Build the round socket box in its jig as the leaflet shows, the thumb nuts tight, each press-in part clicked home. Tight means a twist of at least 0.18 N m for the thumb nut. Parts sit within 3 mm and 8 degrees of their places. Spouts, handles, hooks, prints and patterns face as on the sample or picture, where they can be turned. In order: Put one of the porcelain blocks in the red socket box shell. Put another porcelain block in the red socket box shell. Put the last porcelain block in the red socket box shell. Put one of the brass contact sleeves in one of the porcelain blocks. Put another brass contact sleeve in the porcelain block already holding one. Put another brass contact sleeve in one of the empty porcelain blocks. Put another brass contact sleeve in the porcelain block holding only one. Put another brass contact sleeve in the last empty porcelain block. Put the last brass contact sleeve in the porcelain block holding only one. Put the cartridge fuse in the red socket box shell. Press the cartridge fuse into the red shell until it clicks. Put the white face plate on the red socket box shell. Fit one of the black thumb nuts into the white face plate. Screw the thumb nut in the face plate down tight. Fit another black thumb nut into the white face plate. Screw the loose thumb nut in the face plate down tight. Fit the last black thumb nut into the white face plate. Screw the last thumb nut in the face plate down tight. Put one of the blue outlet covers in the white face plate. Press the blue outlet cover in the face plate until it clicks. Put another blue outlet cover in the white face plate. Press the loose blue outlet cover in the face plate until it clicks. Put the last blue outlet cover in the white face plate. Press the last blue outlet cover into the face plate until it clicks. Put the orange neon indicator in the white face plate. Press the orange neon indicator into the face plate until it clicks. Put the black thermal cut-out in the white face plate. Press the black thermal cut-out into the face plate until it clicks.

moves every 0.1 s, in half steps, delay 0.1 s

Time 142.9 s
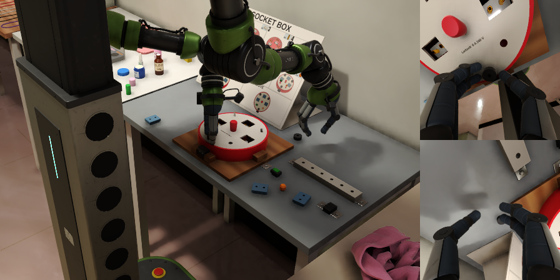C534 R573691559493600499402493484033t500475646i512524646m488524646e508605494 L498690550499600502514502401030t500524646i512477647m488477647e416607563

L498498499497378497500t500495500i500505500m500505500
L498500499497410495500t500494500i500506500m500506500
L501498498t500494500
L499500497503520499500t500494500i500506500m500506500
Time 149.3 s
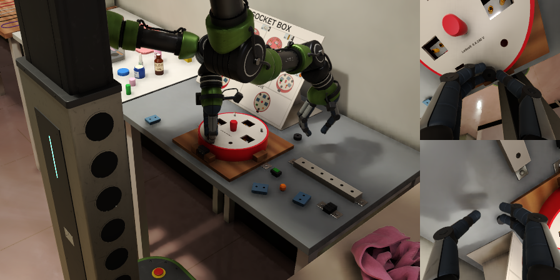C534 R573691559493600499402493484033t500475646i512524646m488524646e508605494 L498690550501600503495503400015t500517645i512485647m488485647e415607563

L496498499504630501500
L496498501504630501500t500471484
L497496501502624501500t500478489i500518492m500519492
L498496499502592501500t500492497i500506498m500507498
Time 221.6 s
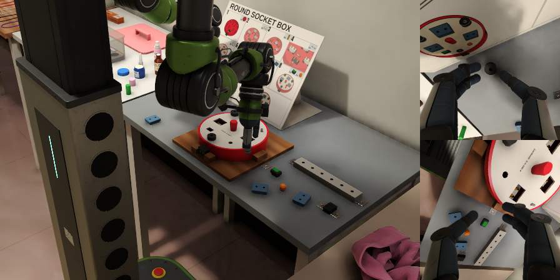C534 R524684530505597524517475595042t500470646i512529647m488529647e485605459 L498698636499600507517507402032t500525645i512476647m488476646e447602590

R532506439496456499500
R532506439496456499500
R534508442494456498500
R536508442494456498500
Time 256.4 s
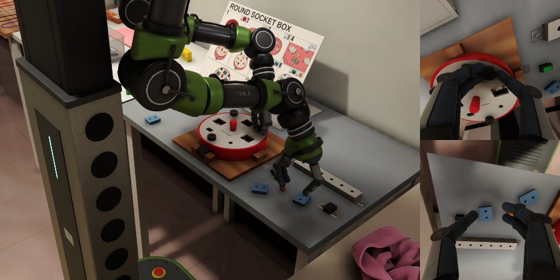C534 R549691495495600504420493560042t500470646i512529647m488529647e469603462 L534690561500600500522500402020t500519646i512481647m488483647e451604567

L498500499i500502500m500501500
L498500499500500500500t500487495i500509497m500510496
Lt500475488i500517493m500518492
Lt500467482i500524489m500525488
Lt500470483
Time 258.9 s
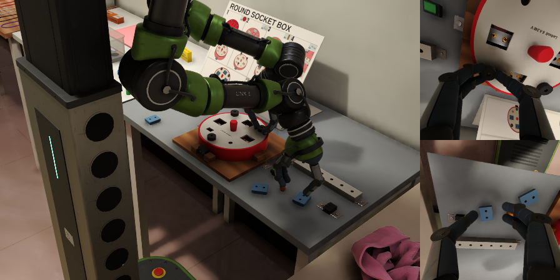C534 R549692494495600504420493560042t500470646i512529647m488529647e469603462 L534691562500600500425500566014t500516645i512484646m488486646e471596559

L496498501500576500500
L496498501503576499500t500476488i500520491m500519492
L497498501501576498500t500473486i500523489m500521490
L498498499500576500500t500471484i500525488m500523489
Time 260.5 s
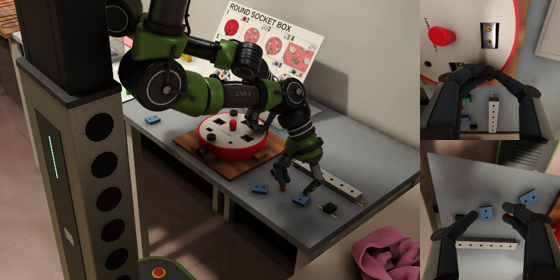C534 R549692495495600504420493560042t500470646i512529647m488529647e469603462 L535691562500600501583499556013t500516645i512484646m488486646e439607562

hold
hold
L496498501
Lt500485494i500513495m500512496
Lt500499500i500501500m500501500
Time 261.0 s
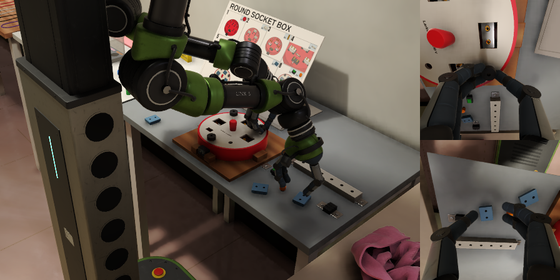C534 R549692495495600504420493560042t500470646i512529647m488529647e469603462 L535691562501600500584499554013t500516645i512484646m488486646e439607562

L496498501499476502500t500501500i500499500m500499500
L494498500499434502500t500502500i500497500m500498500
L496498501500398500500t500502499i500496499m500497499
L496498501502378501500t500504499i500494500m500493499
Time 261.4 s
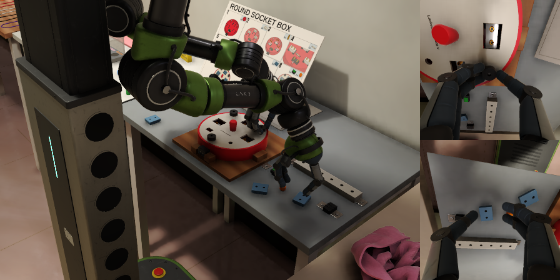C534 R549692495495600504420493560042t500470646i512529647m488529647e469603462 L535691562500600500575501567019t500519646i512482647m488484647e441607562

L498496499502374501500t500505499i500496500
L500496500502374501500t500504500m500495500
L500498500500374500500t500502501
L498498499500374500500t500500501
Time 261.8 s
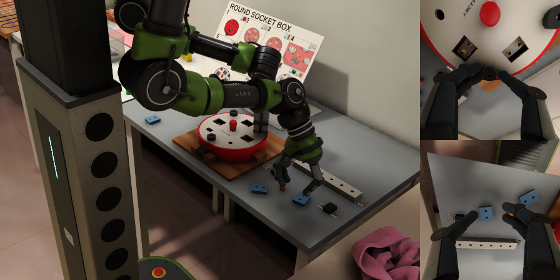C534 R549692495495600504420493560042t500470646i512529647m488529647e469603462 L534691562500600500507500600029t500524645i512477646m488478646e454604559

L498498499500374500500
L496496499499374502500
L497496501499374502500
L497498501499374502500
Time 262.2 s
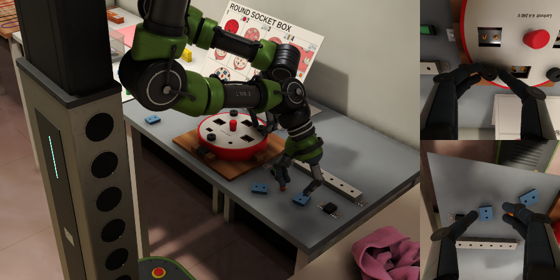C534 R549692495495600504420493560042t500470646i512529647m488529647e469603462 L534691562501600500434501575030t500524646i512477646m488477646e468598558

L497498501499394502500t500495500i500504500m500504500
L496500501499430502500
L496500501500464500500t500495500i500504500m500504500
L498500499500486500500t500495500i500504500m500504500
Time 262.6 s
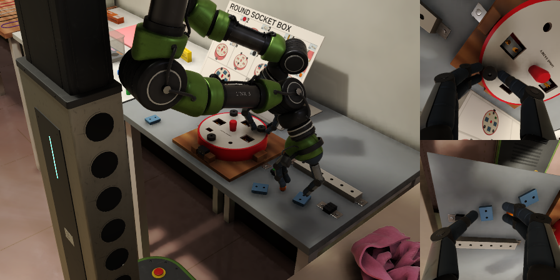C534 R549692495495600504420493560042t500470646i512529647m488529647e469603462 L534691562500600500402500518024t500521646i512479646m488479646e475594562

L498498499t500495500i500504500m500504500
Lt500500499i500504500m500504500
Lt500498499i500499500m500499500
Lt500487495i500508497m500508497
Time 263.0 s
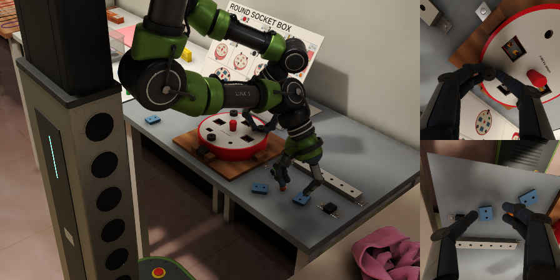C534 R549692494495600504420493560042t500470646i512529647m488529647e469603462 L534691562500600500401500512019t500519646i512483647m488482647e476594562

Lt500475489i500517493m500516493
Lt500469483i500524490m500523490
Li500524490m500523490
Lt500472484i500524489
Lm500524490
L500496500500516500500t500473485
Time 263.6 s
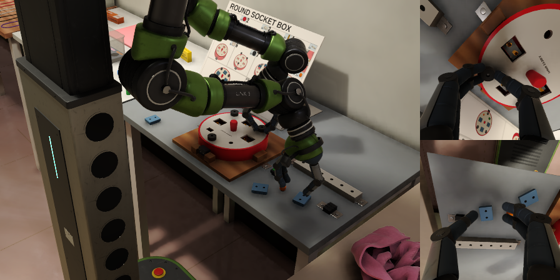C534 R549692495495600504420493560042t500470646i512529647m488529647e469603462 L534691562500600500401500512014t500515644i512484646m488483646e476594562

L499496502500542500500
L499496502500560500500
L499496502500568500500
L500498500501570498500
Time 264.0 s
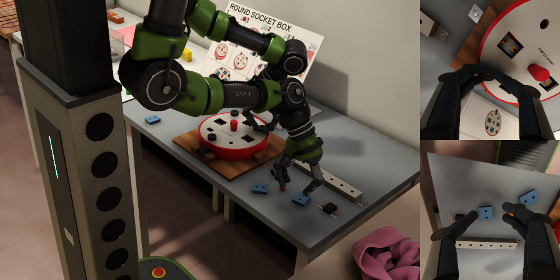C534 R549692495495600504420493560042t500470646i512529647m488529647e469603462 L534691562500600500405500532014t500515644i512484646m488483646e475594561

L500498500503572499500
L500496500502572501500
L497496501502570501500
L497498501500558500500
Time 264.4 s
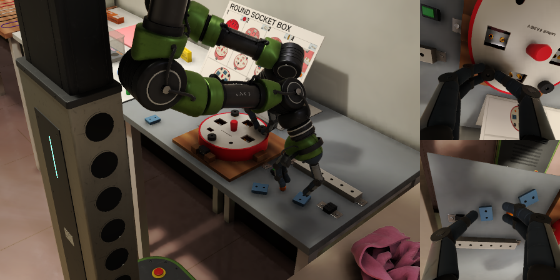C534 R549692494495600504420493560042t500470646i512529647m488529647e469603462 L534691562500600500428500570014t500515644i512484646m488483646e470597558

L497498501500542500500
L498498499500484500500
hold
hold
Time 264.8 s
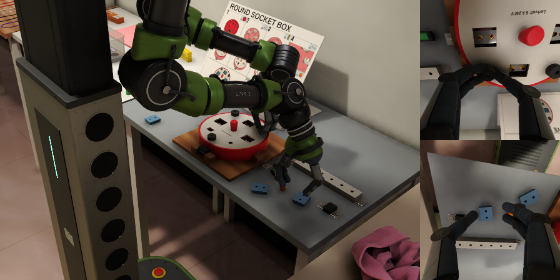C534 R549692494495600504420493560042t500470646i512529647m488529647e469603462 L534691562500600500446500584014t500515644i512484646m488483646e466599558

hold
hold
L498498499500534500500
L498498499500562500500
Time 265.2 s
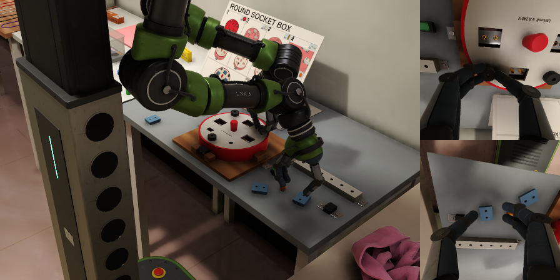C534 R549692495495600504420493560042t500470646i512529647m488529647e469603462 L534691562500600500438500578014t500515644i512484646m488483646e468598558

L498498499500558500500
hold
hold
hold
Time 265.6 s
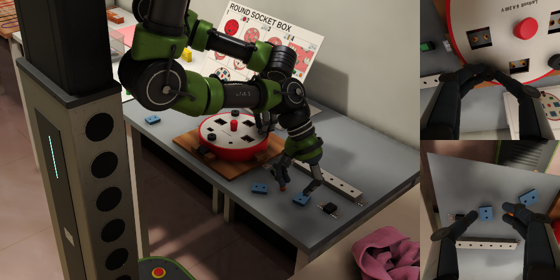C534 R549691495495600504420493560042t500470646i512529647m488529647e469603462 L534691562500600499463500593014t500515644i512484646m488483646e463600558

hold
R510504509499500497500 Lt500486494i500512495m500513495
R521510519497500497500 Lt500499500i500501500m500501500
R529526526496500494500 L496494501t500501500i500499500m500499500
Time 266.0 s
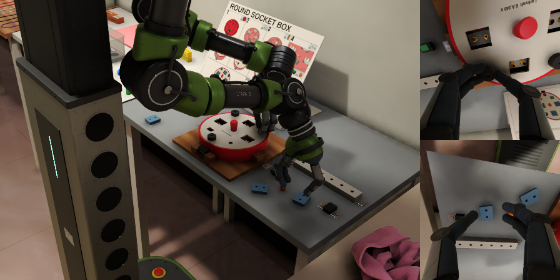C534 R550692495495600504420494560042t500470646i512529647m488529647e469603462 L534691562500600500463500593015t500515645i512484646m488483646e463600558

R526536525496500494500 L496490501t500502500i500498500m500497500
R516532516 L496482501t500503500i500497500m500496500
R506518508 L494470504t500505500i500496500m500496500
L479460527500498500500t500506500i500496500m500496500
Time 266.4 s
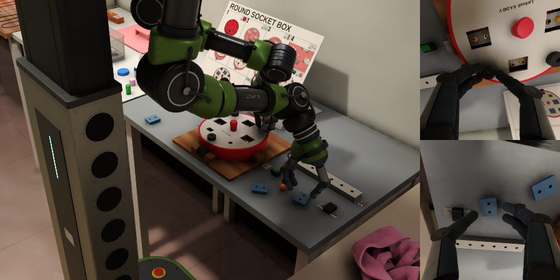C534 R555698499498600502420497560042t500470646i512529647m488529647e476605465 L534689562500600500464500593022t500519645i512480646m488479647e462601558

L457458553500494500500t500505500
L432468573500492500500t500509500i500493500m500493500
L413482579501490498500
L398494574500490500500
